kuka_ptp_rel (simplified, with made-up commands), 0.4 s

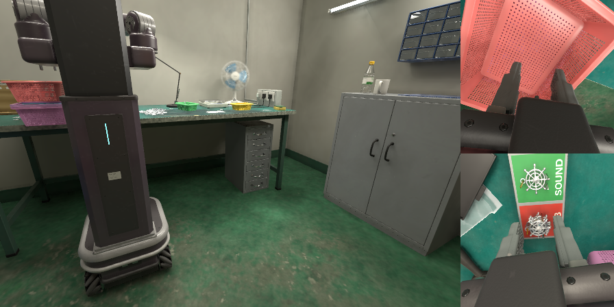R joints -32 81 3 54 0 43 116, 510 86 806, 0 0 -100, -99 -10 0, 41. L joints 12 12 16 130 0 22 0, 326 245 1013, -1 0 -100, 20 -98 0, 42. Torso joints 775. Base. Camera -1108 -65 963, 84 -43 -32, -45 -89 2

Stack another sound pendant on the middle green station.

R: PTP_REL {A1 2.41, A2 -7.45, A3 3.49, A4 8.55, A5 0.36, A6 -4.73, A7 1.37}
L: PTP_REL {A1 -0.08, A2 -0.01, A3 0.00, A4 0.00, A5 -0.04, A6 0.01, A7 0.12}
